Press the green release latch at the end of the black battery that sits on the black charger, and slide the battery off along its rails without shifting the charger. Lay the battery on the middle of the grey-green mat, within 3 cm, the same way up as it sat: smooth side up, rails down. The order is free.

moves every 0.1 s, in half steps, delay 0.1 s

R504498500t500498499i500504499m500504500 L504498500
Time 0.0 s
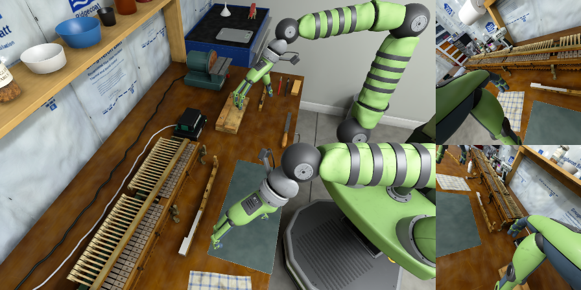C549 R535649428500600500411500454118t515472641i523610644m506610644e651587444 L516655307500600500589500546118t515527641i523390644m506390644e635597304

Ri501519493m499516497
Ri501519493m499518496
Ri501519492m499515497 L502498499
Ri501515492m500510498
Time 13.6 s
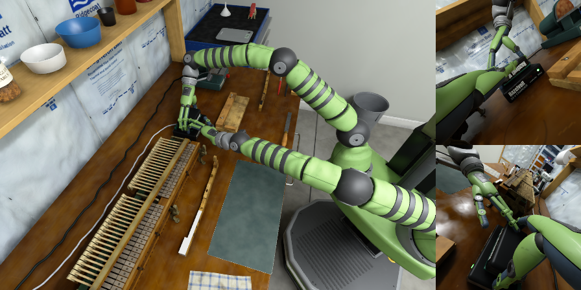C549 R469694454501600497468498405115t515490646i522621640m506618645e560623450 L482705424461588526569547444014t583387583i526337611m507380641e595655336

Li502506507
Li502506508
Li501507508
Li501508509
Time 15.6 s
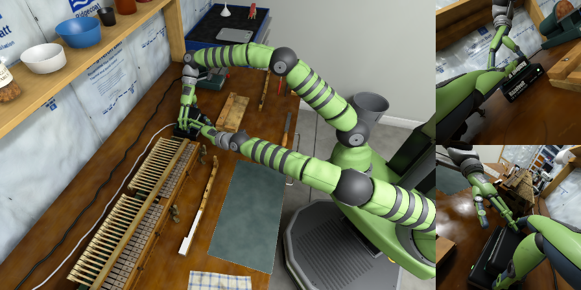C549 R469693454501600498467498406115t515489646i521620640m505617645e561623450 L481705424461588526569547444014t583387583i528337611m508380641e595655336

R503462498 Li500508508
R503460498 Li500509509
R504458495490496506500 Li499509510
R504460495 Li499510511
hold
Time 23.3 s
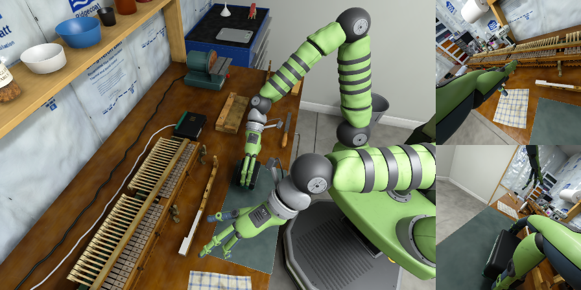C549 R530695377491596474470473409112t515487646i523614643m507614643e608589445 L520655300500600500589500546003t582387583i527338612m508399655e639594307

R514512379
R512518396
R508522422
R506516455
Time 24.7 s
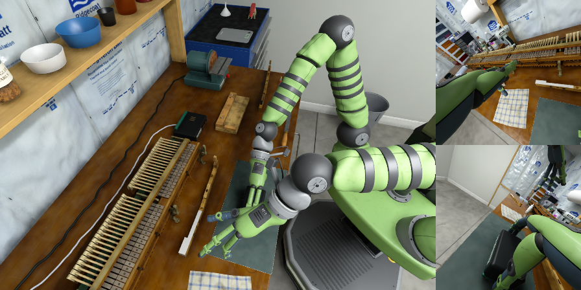C549 R532700352491596474470473409113t513486646i523613643m507614643e595592439 L520655300500600500589500546003t582387583i527338612m508399655e639594307

hold
hold
hold
hold
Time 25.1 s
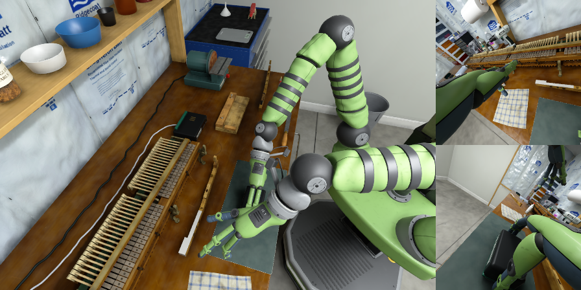C549 R532700352491596474470473409113t513486646i523614643m507614643e595592439 L520655300500600500589500546003t582387583i527338612m508399655e639594307

hold
R503496501t501516503i500502499m500511499
Rt498491497i501519493m499519495
Rt498493497i501519492m498520494
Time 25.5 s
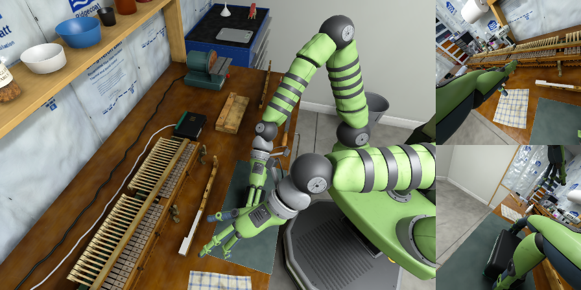C549 R532700352491596474470473409118t513489646i523621641m506624642e595592439 L520655300500600500589500546003t582387583i527338612m508399655e639594307

Rt499492497i501518491m498518493
R502500499t499492497i501517490m500508499
Rt499492497i501509494
Rt499492497i501502498m501501502
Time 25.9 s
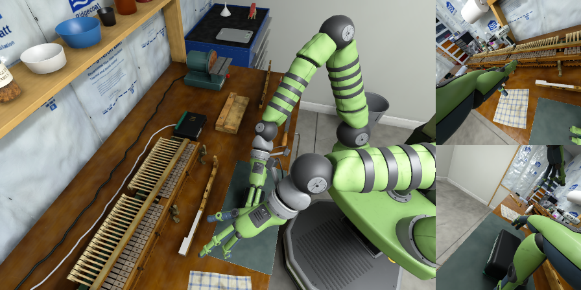C549 R532700352491596474470472409118t511477642i525643630m505640637e595592439 L520655300500600500589500546003t582387583i527338612m508399655e639594307

Ri500498501m500503501
Ri500499501m500504500
Rm500505499
Rm500505499
Rm500504499
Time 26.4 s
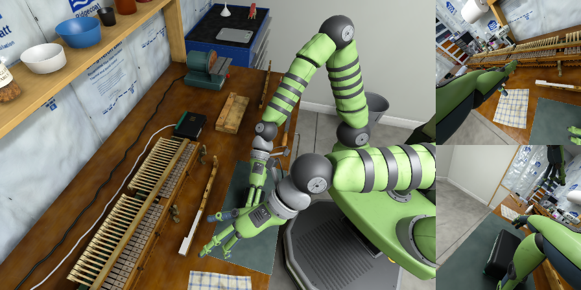C549 R531700352491596474470472409118t511472640i525642630m506646638e595593439 L520655300500600500589500546003t582387583i527338612m508399655e639594307

hold
hold
hold
R504498500
R504500500
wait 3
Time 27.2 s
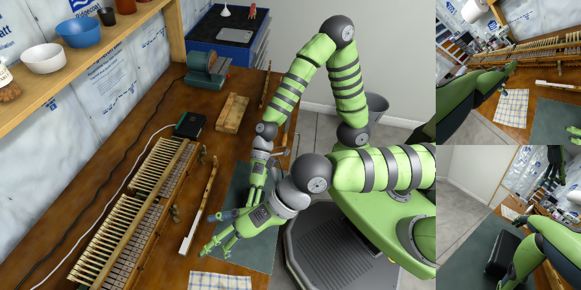C549 R532700352491596474470472409118t511471640i525642630m506649637e595593439 L520655300500600500589500546003t582387583i527338612m508399655e639594307

R503478498
R503456498
R503430498
R503414501
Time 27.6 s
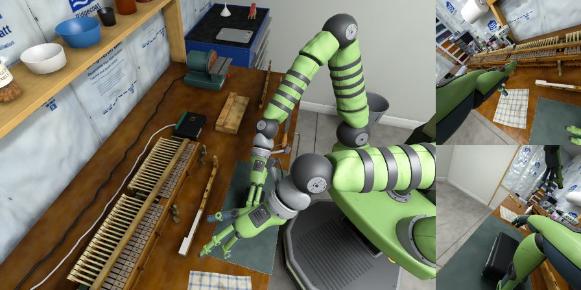C549 R532694352491596474470472409118t511472640i525642630m506649637e599591440 L520655300500600500589500546003t582387583i527338612m508399655e639594307

R500396500
R502388499
R502394499
R504410500
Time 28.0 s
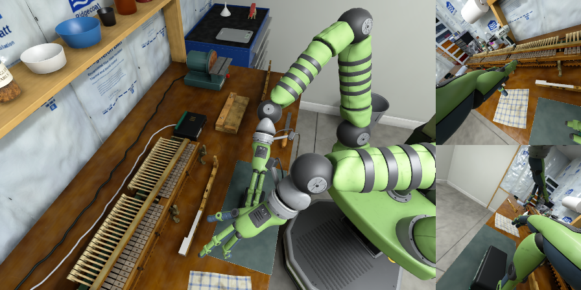C549 R532677352491596474470472409118t511471640i525642630m506649637e608588441 L520655300500600500589500546003t582387583i527338612m508399655e639594307

R503444501
hold
hold
hold
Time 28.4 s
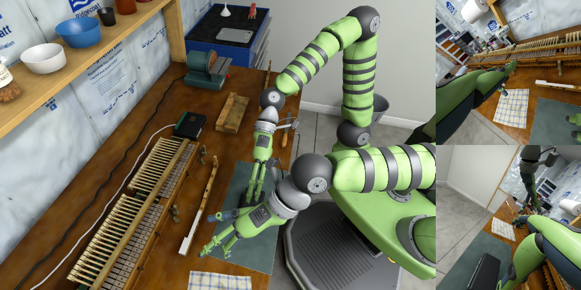C549 R532668352491596474470472409118t511471640i525642630m506649637e613587442 L520655300500600500589500546003t582387583i527338612m508399655e639594307

hold
hold
hold
hold
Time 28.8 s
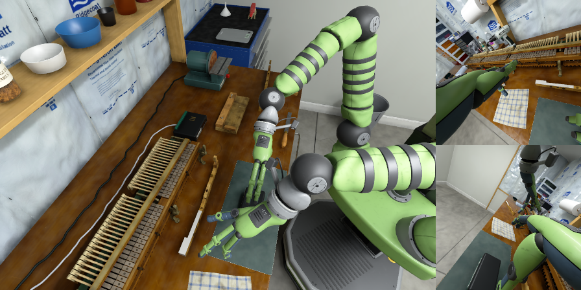C549 R532668352491596474470472409118t511472640i525642630m506649637e613587442 L520655300500600500589500546003t582387583i527338612m508399655e639594307

hold
hold
hold
hold
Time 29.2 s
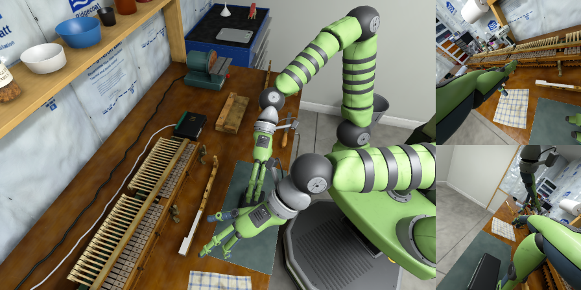C549 R532668352491596474470472409118t511471640i525642630m506649637e613587442 L520655300500600500589500546003t582387583i527338612m508399655e639594307

done
